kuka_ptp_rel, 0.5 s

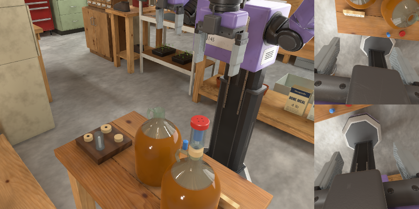R joints 148 42 68 122 101 105 -143, 343 -114 459, 0 0 -100, 0 -100 0, 94. L joints 152 28 31 84 -5 -102 55, 532 253 478, 0 0 -100, 0 -100 0, 94. Torso joints 760. Base. Camera 996 571 692, -56 -64 -52, -76 65 2

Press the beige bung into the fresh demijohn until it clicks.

R: PTP_REL {A1 0.42, A2 0.49, A3 0.25, A4 0.69, A5 0.13, A6 0.11, A7 0.31}
L: PTP_REL {A1 0.86, A2 0.25, A3 -0.07, A4 0.96, A5 -0.08, A6 0.12, A7 0.36}
SET_base({forward 88.9, left 3.5, turn_left 4.90})
